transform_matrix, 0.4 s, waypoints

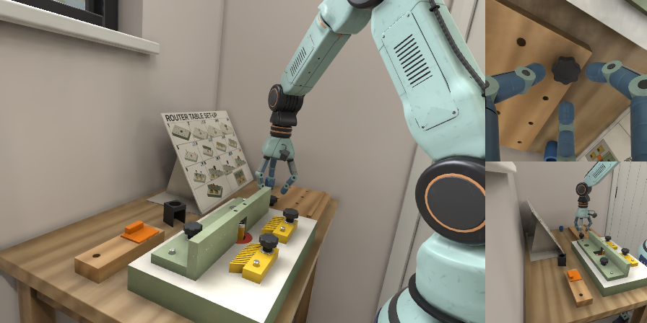R 313 -310 57, 1 0 -100, 99 -14 1, 46, tips 0 -31 146, 27 15 147, -27 16 146. Base. Camera 167 481 312, 29 -93 -23, -94 -32 10
matrix: 0.140 0.990 0.006 0.313 0.990 -0.140 -0.004 -0.310 -0.003 0.007 -1.000 0.057; gripper: 0.046; thumb: 0.000 -0.031 0.146; index: 0.027 0.015 0.147; middle: -0.027 0.016 0.146
base: 0.000 0.000 0.000

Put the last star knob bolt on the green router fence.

matrix: 0.140 0.990 0.005 0.314 0.990 -0.140 -0.003 -0.310 -0.002 0.005 -1.000 0.025; thumb: 0.000 -0.032 0.146; middle: -0.027 0.016 0.147
